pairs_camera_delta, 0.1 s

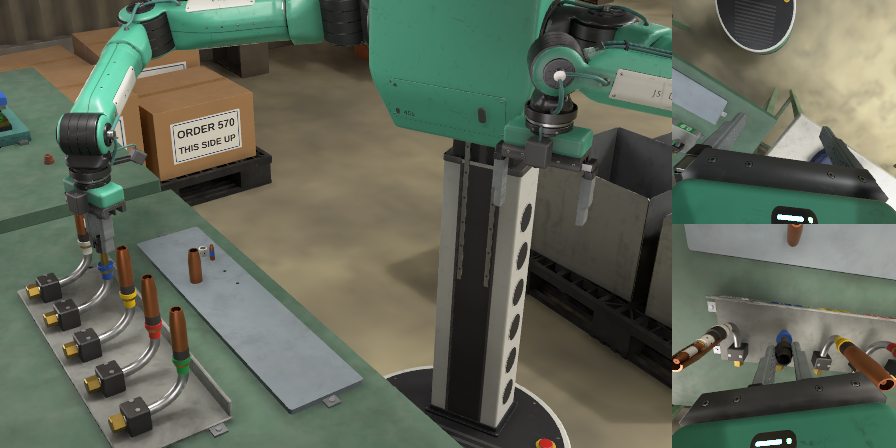R -417 34 1522, 1 88 47, 77 30 -56, 24. L 291 -26 1217, 1 88 47, 85 24 -46, 110. Base. Camera 884, -1 -88 -47

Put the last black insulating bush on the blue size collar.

R: position x=+0 y=+5 z=+3 rotation rx=+0.0 ry=+0.0 rz=+0.1 grip=-24 | L: position x=+0 y=+0 z=+0 | base forward=+0 left=+0 turn_left=+0.0
